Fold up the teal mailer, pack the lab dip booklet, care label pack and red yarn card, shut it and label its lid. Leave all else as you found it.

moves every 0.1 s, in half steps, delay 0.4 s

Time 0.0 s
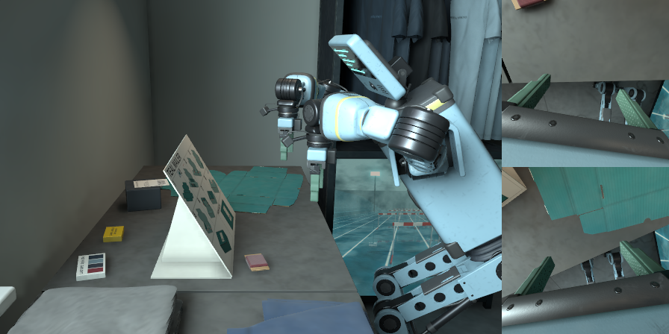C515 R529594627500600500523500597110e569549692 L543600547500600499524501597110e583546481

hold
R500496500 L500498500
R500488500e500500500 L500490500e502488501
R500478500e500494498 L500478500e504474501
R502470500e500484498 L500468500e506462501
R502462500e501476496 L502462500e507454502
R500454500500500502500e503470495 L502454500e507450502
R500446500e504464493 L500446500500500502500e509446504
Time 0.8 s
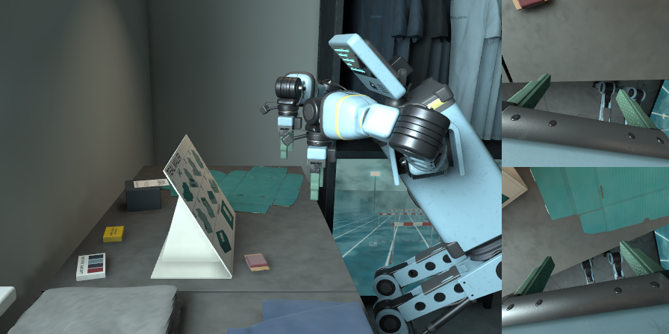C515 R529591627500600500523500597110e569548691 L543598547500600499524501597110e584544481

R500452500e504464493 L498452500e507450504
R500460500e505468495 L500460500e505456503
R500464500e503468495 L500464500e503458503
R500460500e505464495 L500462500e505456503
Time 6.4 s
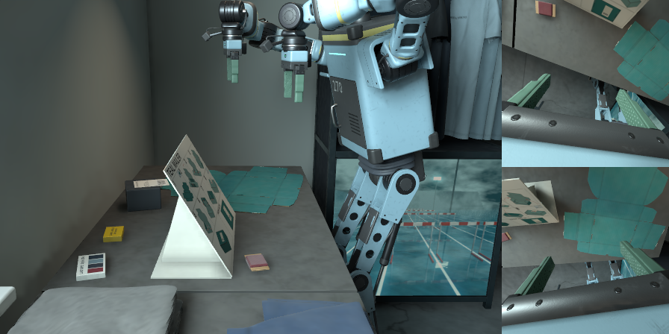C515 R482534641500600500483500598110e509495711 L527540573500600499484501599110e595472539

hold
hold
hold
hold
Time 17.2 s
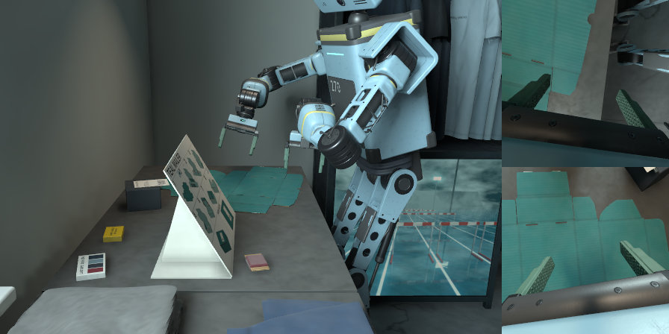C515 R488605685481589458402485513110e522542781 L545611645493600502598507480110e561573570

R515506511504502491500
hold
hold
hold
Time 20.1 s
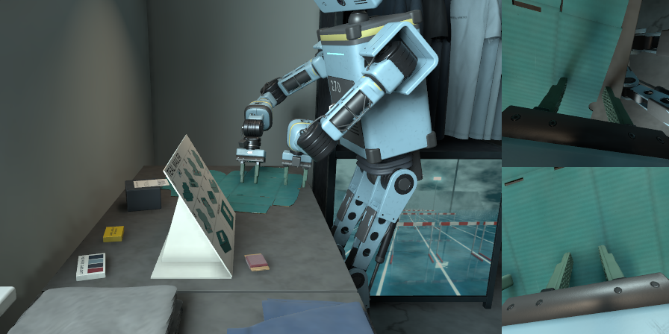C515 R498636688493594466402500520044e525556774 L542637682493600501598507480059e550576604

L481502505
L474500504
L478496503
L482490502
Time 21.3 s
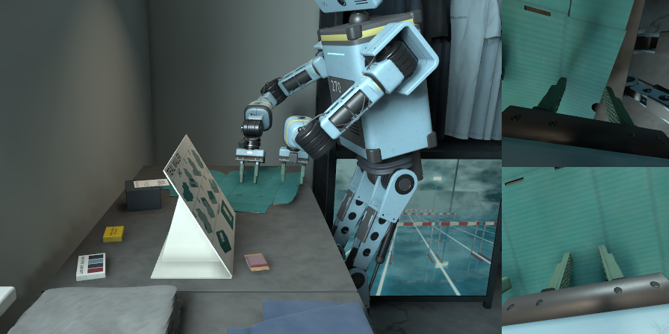C515 R498636688493594466402499520043e525556774 L539632683495600501598505480061e548574606

L470478503
hold
hold
L498498500
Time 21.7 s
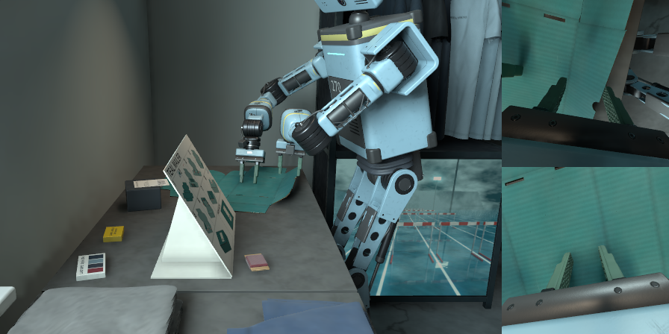C515 R498636688493594466402500520043e525556774 L533623684494600501598506481059e545571606

hold
hold
hold
L496500499
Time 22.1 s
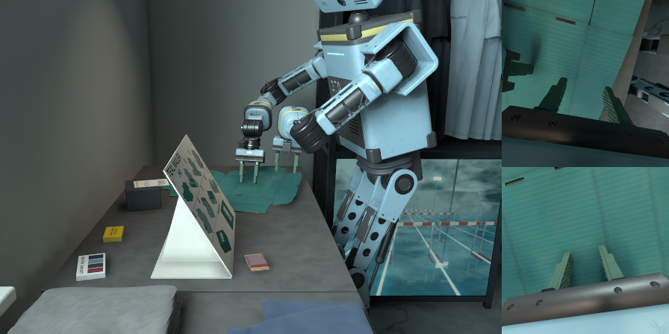C515 R498636688493594466402500520043e525556774 L533623684494600501598507481059e544570606

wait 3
L508488492510500506500
L516482480517500512500
L520500462524498515500e525510416
L521522452530496515500e542516395
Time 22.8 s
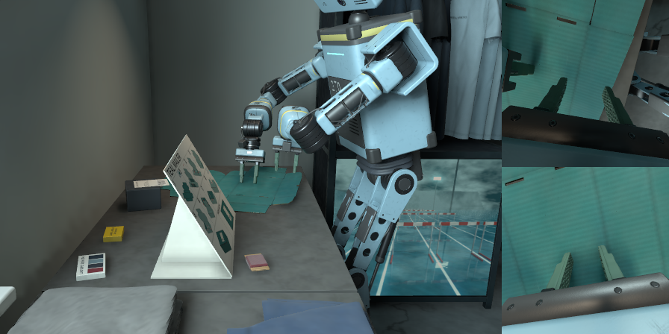C515 R498636688493594466402500520043e525556774 L533623684494600501598507481059e544570606

L516534447531496517500
L511538450529494518500
L505542453525494517500
L500542457523494517500
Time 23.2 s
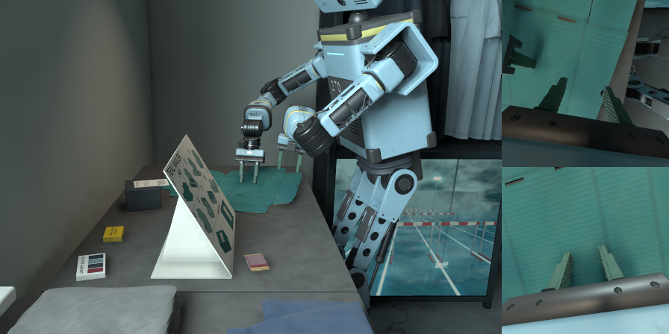C515 R498636688493594466402500520043e525556774 L536622678484598515597518483059e550573590

L483526473517496512500
L469504493510498506500
L467476502503500503500
L468454504501498504500
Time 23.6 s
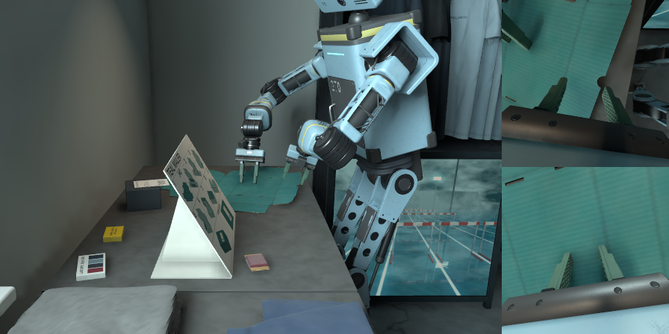C515 R498636688493594466402500520043e525556774 L539630667471590533594534492059e564576571

L458448506500498500500
L449452510499502494500
L435464514497506486500
L428482515494508477500
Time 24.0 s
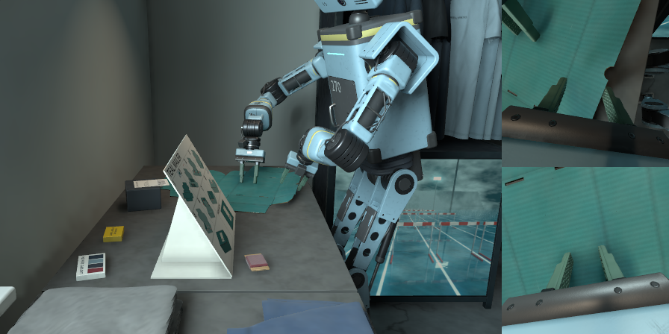C515 R498636688493594466402499520043e525556774 L534627666466586539592538496060e564573568

L426496518493508473500
L428508517493510473500
L432520516495506481500e458478547
L438532515498504490500e473490542
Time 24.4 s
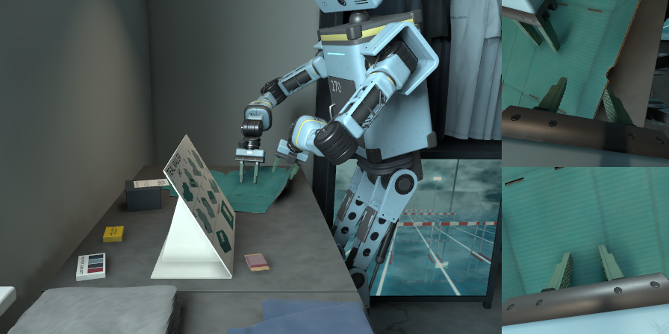C515 R498636688493594466402499520043e525556774 L523620668477590538596528491060e553566572

L453538509499502496500
L466542506
L474546504
L474554504
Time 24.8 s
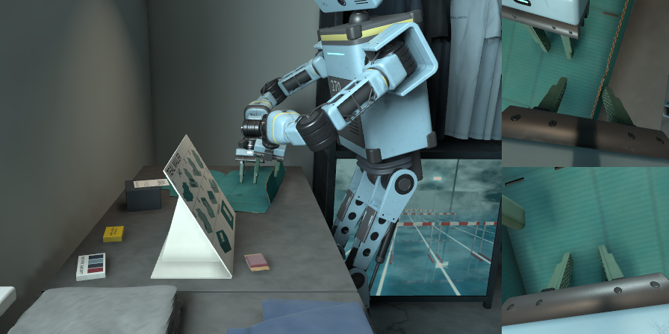C515 R498636688493594466402499520043e525556774 L511623671492593536598514486060e544562582

L478550503
L482546502
hold
hold
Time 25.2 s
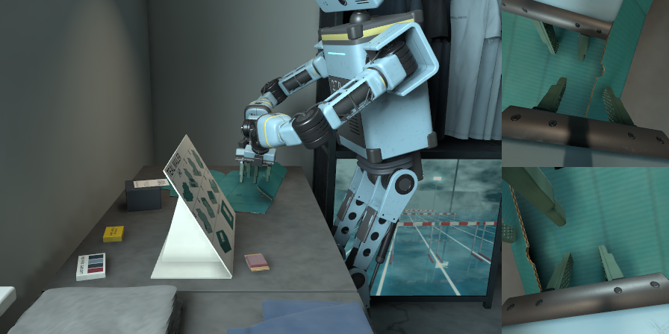C515 R498636688492594466402499520043e525556774 L505628672496593536598510485061e543562586

hold
hold
hold
hold
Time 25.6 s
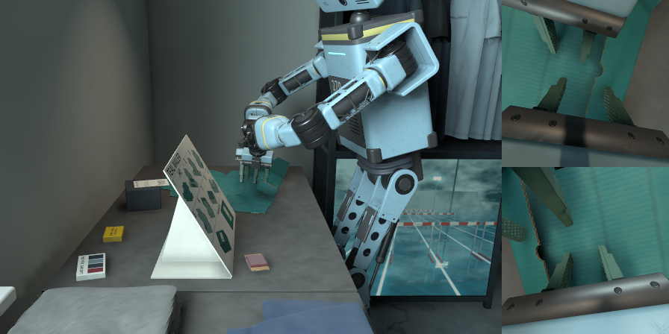C515 R498636688493594466402499520043e525556774 L504631672497593536598509485060e543563587

hold
hold
hold
hold
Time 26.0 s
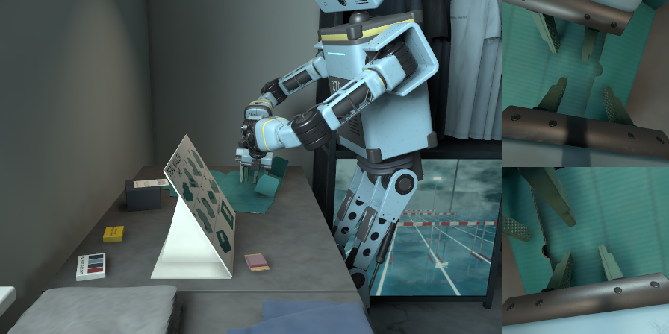C515 R498636688493594466402499520043e525556774 L504631672496593536598510485060e543563587

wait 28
L492518502
L504490499
L519458493
L541448482
L558456467
L565480453
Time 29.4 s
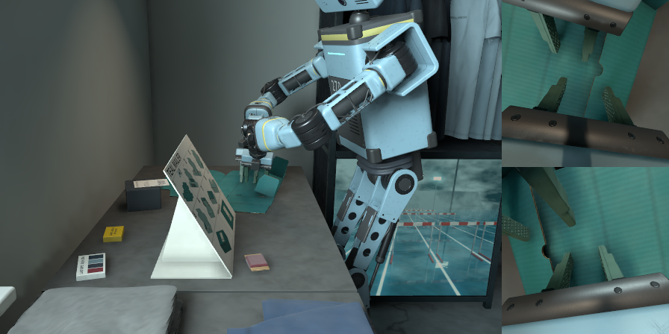C515 R498636688493594466402499520043e525556774 L504630672495593535598510485060e543563586

L562498450
L540504468
hold
hold
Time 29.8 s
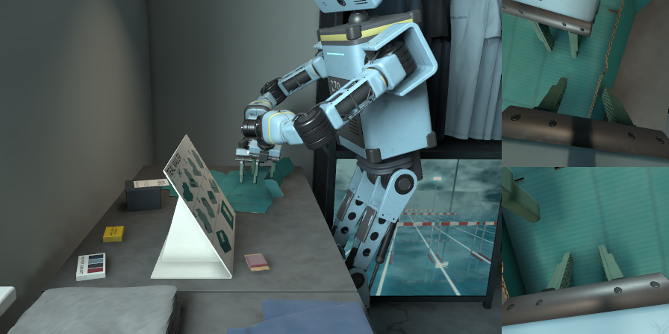C515 R498636688493594466402499520043e525556774 L514620667493593536598513486059e547561575

hold
hold
hold
L500504500
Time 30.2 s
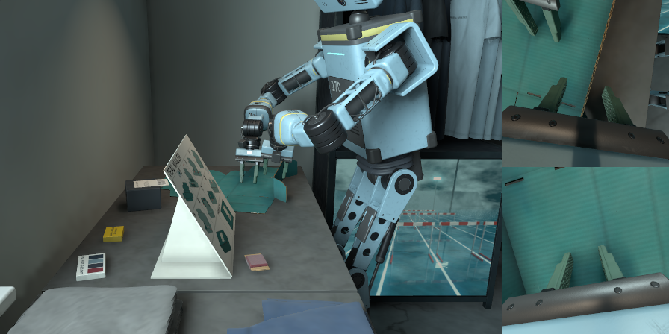C515 R498636688493594466402500520043e525556774 L521620662493593536598513486059e550561570

L500506500
hold
hold
hold
L502512475484500500520
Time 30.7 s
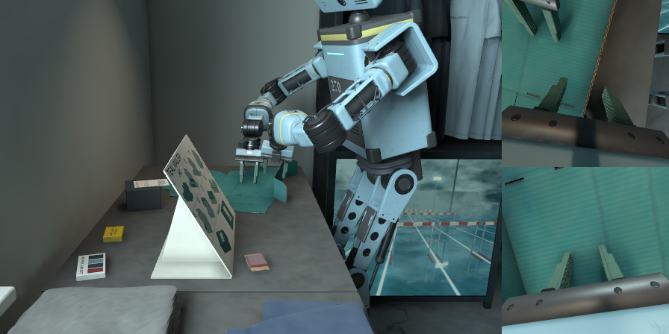C515 R498636688493594466402499520043e525556774 L521621662493593536598513485059e550562570

L504524448469500501500e488484501
L500530434467502502500
L501532428472502503500
L498532424484500502500
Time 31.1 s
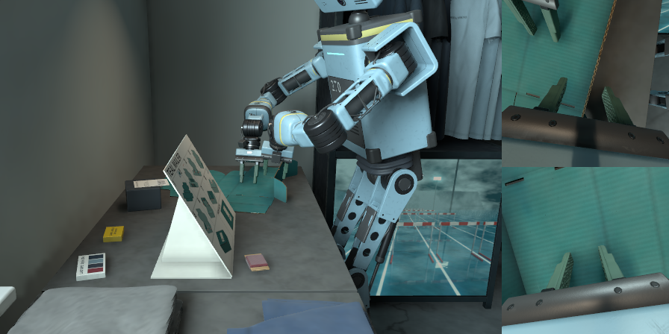C515 R498636688493594466402499520043e525556774 L522622660493595531598512485062e550561570

L488528427
L462518437
L438506455500500498500
L423502478501500496500
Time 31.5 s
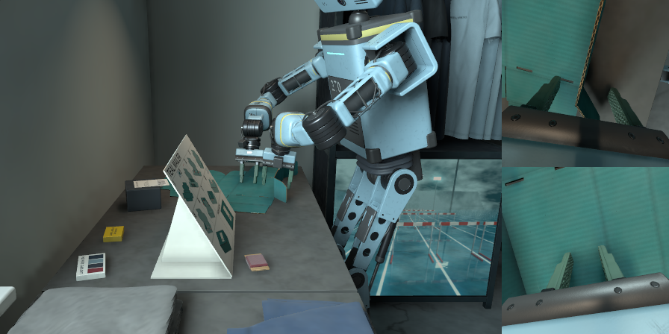C515 R498636688493594466402500520043e525556774 L522628645491599513598511482079e551558566

L420504501506502492500
L423504521510502489500
L434504541509502487500
L449504562507502488500e458502572
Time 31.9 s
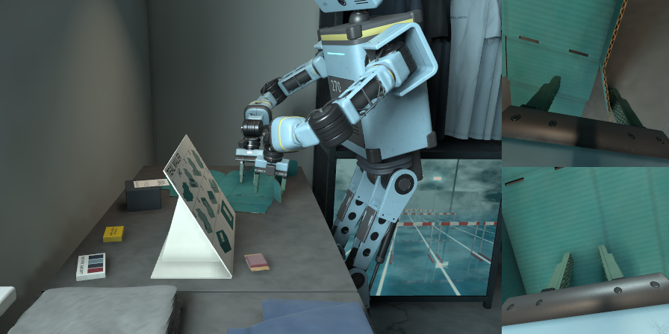C515 R498636688493594466402499520043e525556774 L511630634493599513598509482080e551556563

L468506573503502489500e461502577
L490506579500502490500
L510506576495502489500
L532506566491500490500
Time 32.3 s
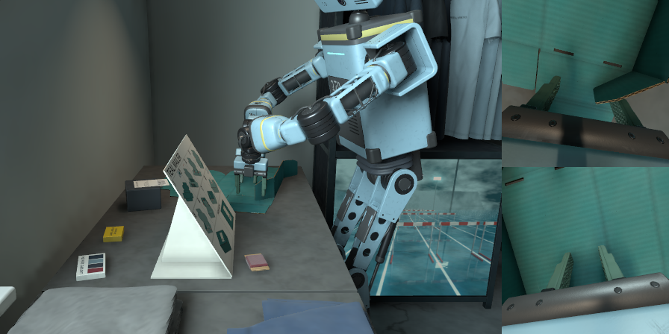C515 R498636688493594466402499520043e525556774 L497631642502598519598502481080e543556575

L545506551490500494500
L547504534491502496500
L542504521491500496500
L525502510
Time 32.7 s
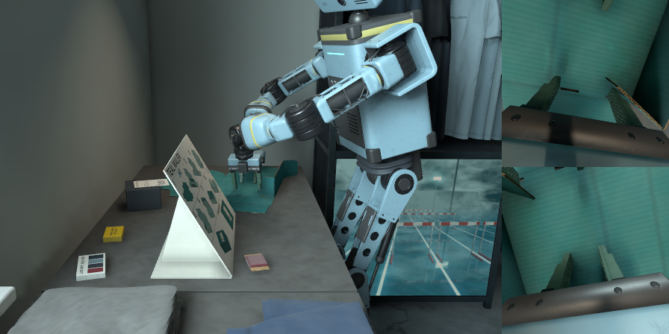C515 R498636688493594466402500520043e525556774 L499632658510598516598493480079e538557591

hold
hold
L498502500
hold
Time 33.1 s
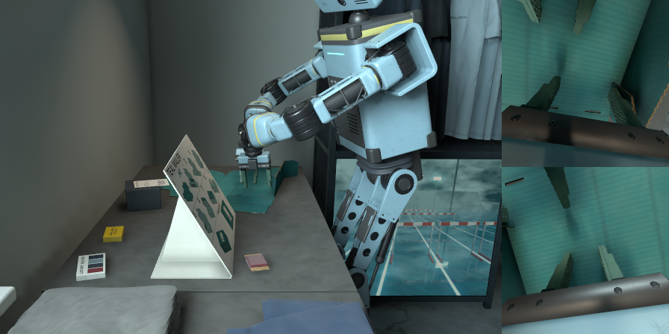C515 R498636688493594466402500520043e525556774 L507633664513599510597490480079e538558594

L493502498
L464498480507500502500
L432492459514500507481
L425488438514498509500e501482454
L438486433510490508500
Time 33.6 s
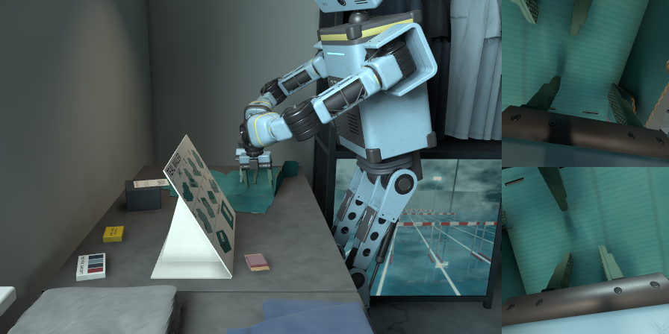C515 R498636688493594466402500520043e525556774 L507633664513599510597489480079e538558594

L457490449500462502500
L475498471495434495500
L479500482492420492500
L480500484491418490500
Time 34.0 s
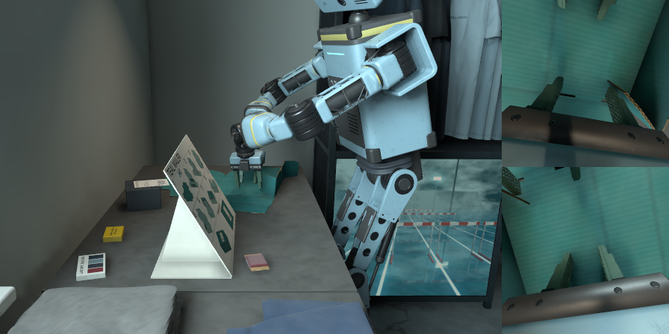C515 R498636688493594466402500520043e525556774 L495630654508598519598496481060e538555586

L482500484491418490500
L482502484491418490500e498500507
L480500484489418490500
L478500485489418490500
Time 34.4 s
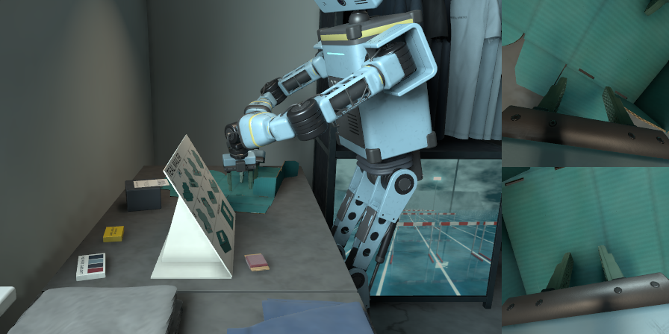C515 R498636688493594466402500520043e525556774 L489629647502598517595493530060e539556584

L470504487491422490500
L460508489494428491500
L451514500495454495500
L446522507498482499500
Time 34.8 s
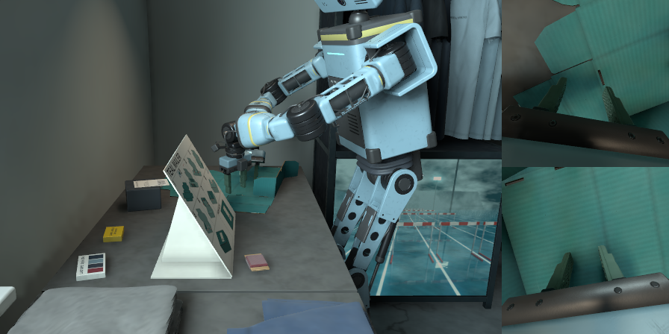C515 R498636688493594466402500520043e525556774 L485629644500599511560491580060e539557586

L441522512
L455524509
L477528506500500500500
L492526500
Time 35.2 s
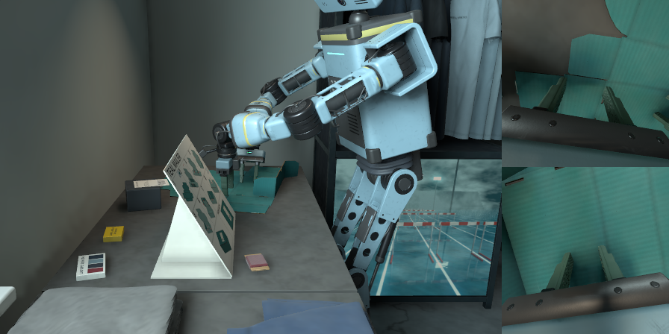C515 R498636688493594466402499520043e525556774 L476631642502600507520493598060e536556598

hold
hold
hold
L496508501
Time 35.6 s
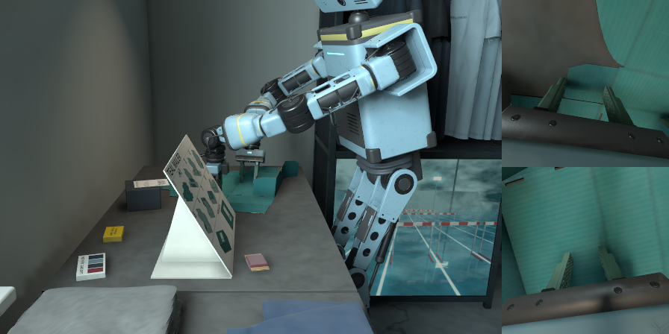C515 R498636688493594466402499520043e525556774 L469636643503600507519493598060e534555611

L496506501
L497506505
L498504509502502501500
L498496509503502503500
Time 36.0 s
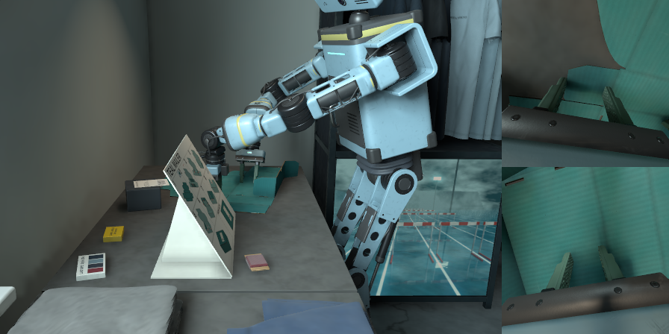C515 R498636688493594466402499520043e525556774 L469636643502600506519494598060e534555611

L499486506
L499472504501500504500
L500464508501500504500
L503460514501500504500e494486466
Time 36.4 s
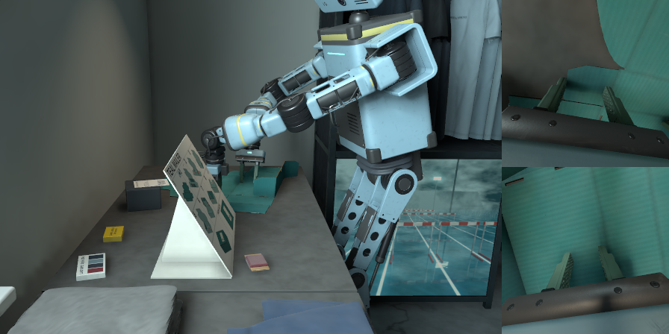C515 R498636688493594466402500520043e525556774 L469636644502600506519494598060e534555610

L503458522501500504500
L504464526
L504470526502500501500
L499478502508500500500
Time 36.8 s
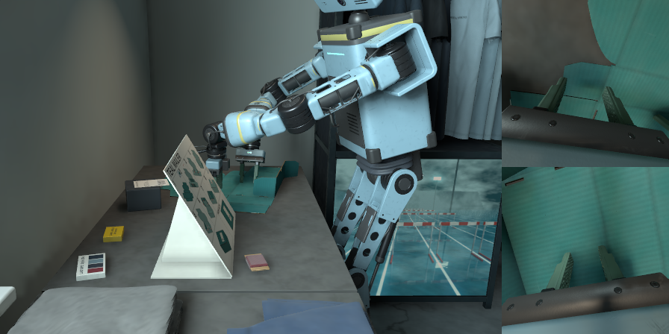C515 R498636688493594466402500520043e525556774 L469630646498600507519494598060e533554603

L491488473516500496500
L490516457524502490500
L490542457530502489500
L491554469528500489500
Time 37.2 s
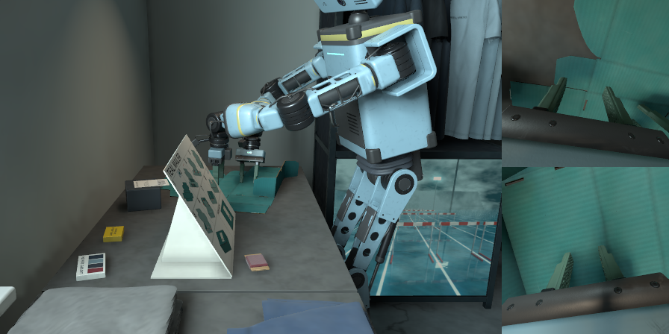C515 R498636688493594466402500520043e525556774 L470622651496600508519492598060e533552600

L491554482524502490500
L498542499520502491500
L503520520512500497500
L503492530506498501500
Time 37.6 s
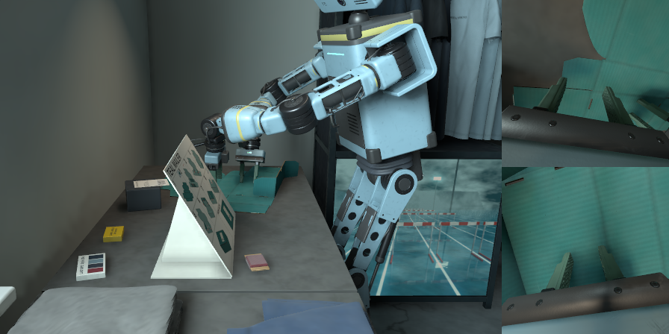C515 R498636688493594466402500520043e525556774 L469626642502596526518474595060e535555597

L505464528505498503500
L507448529501498506500
L510450543493498506500e499490471
L512462559487498505500e491482504
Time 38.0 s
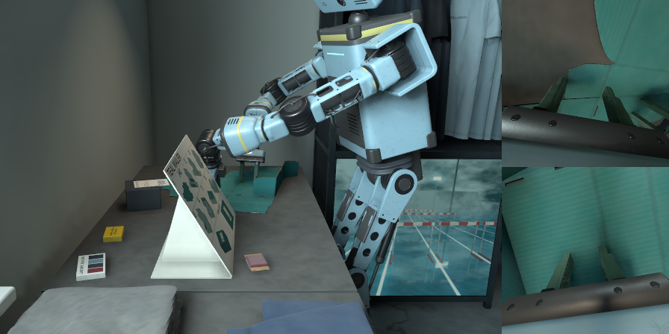C515 R498636688493594466402500520043e525556774 L469633644507592538518461590060e535557603

L513478569481500505500e486482534
L514496573481500505500
L514516573486500501500
L512528565492500500500
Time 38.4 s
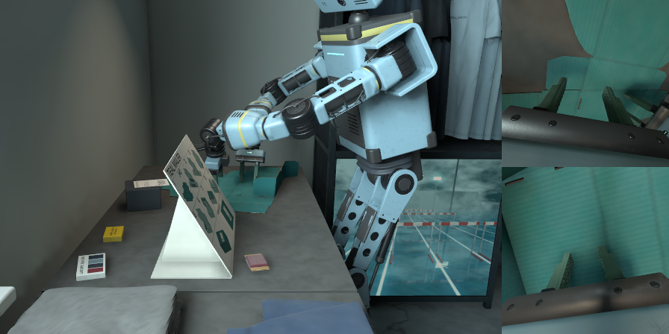C515 R498636688493594466402499520043e525556774 L471622652502593536518464591060e535555597

L508538551
L505544538
L504548526
L502536516
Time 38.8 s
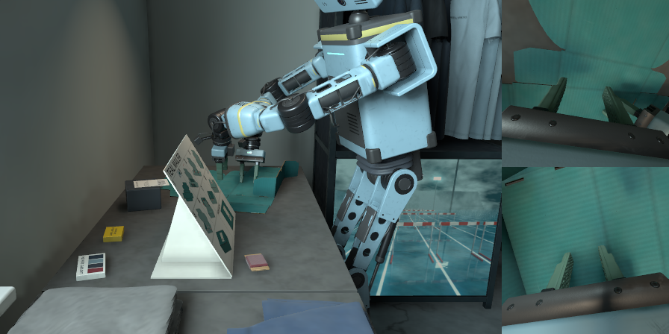C515 R498636688493594466402500520043e525556774 L474622668500597525518475595060e533554610

L500518508
hold
hold
hold
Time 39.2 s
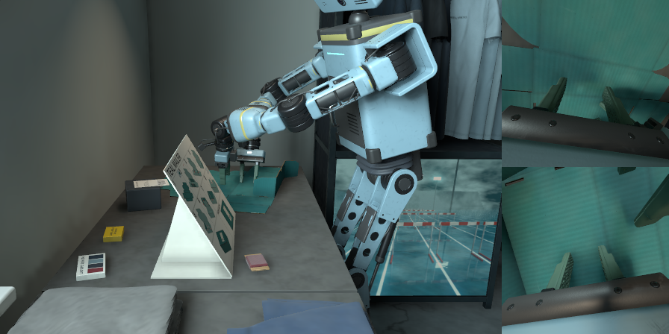C515 R498636688493594466402500520043e525556774 L475631676500597524519476595060e535556620

hold
L495484489498500500500
L492452469492500502500
L487438446484500504500
L484450426478500503500
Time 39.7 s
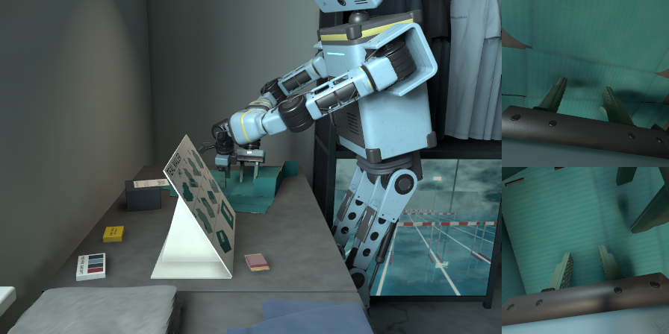C515 R498636688493594466402500520043e525556774 L475632676500597524519476595060e535556621

L484452426480500503500e483468448
L485436440e485464446
L489442462e490472459
L494472483
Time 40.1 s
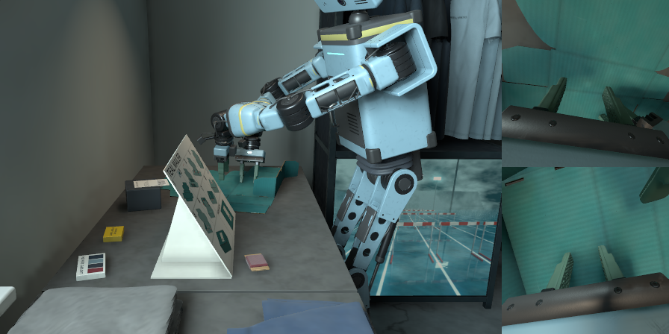C515 R498636688493594466402499520043e525556774 L473621666497599514519487597060e533553610

L499498496
hold
hold
L498468499
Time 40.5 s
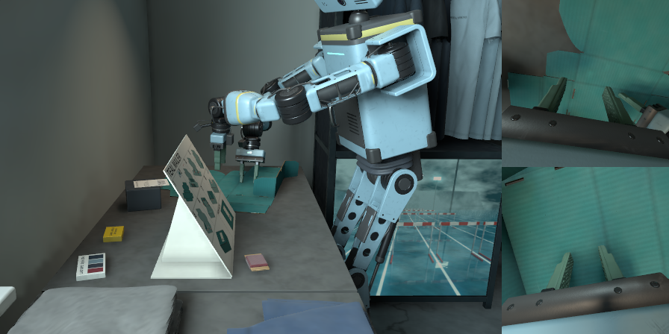C515 R498636688493594466402499520043e525556774 L471611657496599510519491598060e531547601

L497442497
L493472479498500499500
L490528459497500495500
L488564449497500495500
L486576450499500494500
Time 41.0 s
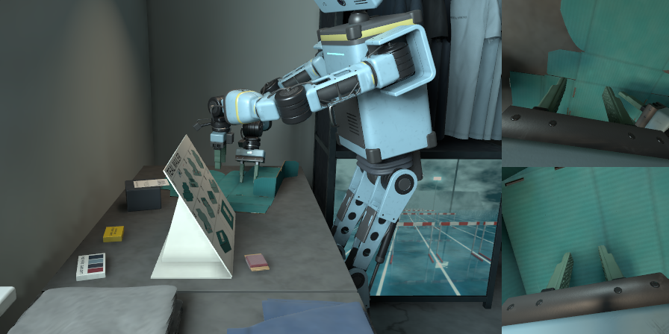C515 R498636688493594466402500520043e525556774 L471606657496599510519491598060e530544599

L489586455
L490590467498502499500
L493590481498502499500
L497580495
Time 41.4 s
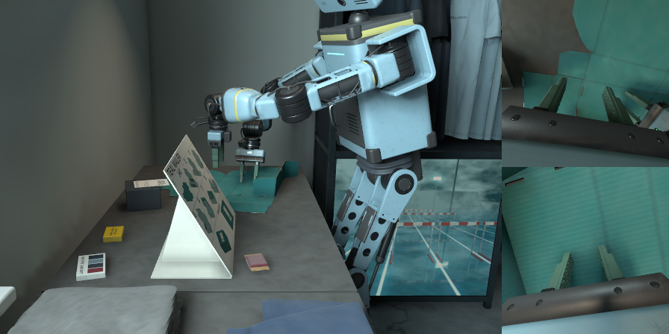C515 R498636688493594466402500520043e525556774 L470612648499600508519493598060e531548599

L498556499
L498534500
hold
L498506500
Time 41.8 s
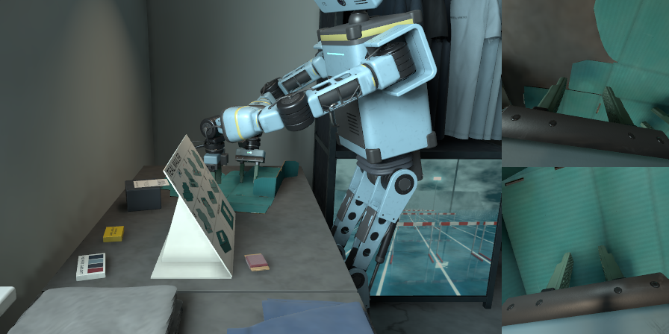C515 R498636688493594466402500520043e525556774 L469631642502600507520493598060e533554607

hold
hold
L499504504
L500506510
